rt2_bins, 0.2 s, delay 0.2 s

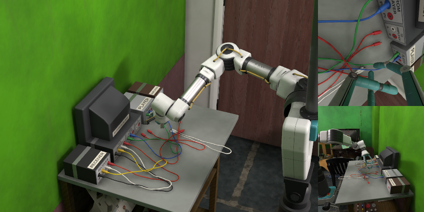R 670 -197 81, 25 -55 -80, 35 -72 60, 40, tips 0 53 154, 11 7 199, -11 7 199. Base. Camera -83 1517 1454, 34 -76 -56, -92 -40 -1

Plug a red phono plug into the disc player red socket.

0 120 95 124 128 127 111 196 128 128 128 128 128 128 128 128 128 128 128 128
